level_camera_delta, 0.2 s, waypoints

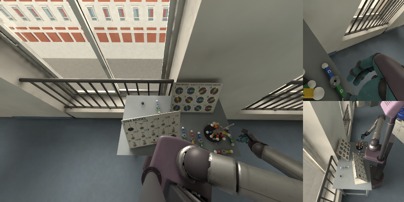R 644 778 139, -8 99 14, 88 0 48, 21, tips 15 29 125, 24 65 125, 6 65 125, -10 40 66, -21 39 59. Base. Camera 921, 0 86 51, 100 0 0

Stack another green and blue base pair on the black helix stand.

R520535493504523502501t500500500i500500500m501501500l500500500
